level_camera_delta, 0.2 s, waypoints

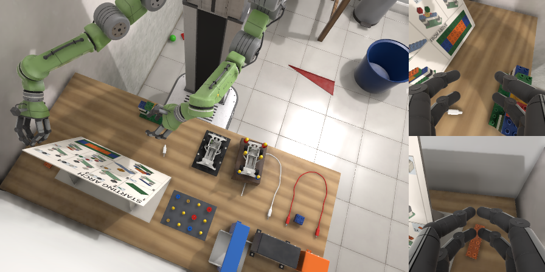R -562 929 307, -15 59 -79, -98 1 20, 1, tips 18 -9 146, 18 8 145, -18 8 146, -18 -9 146. L -148 946 384, -70 72 2, 2 -1 100, 50, tips 18 33 147, 18 -33 147, -18 -34 147, -18 33 146. Base. Camera 1088, 5 94 34, 100 -5 0

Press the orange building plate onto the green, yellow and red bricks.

R498538496500502501505t500498501i500503501m500502501r500497501 L506512471499490500501t500500500i500500500m500500500r500500500 B500500500
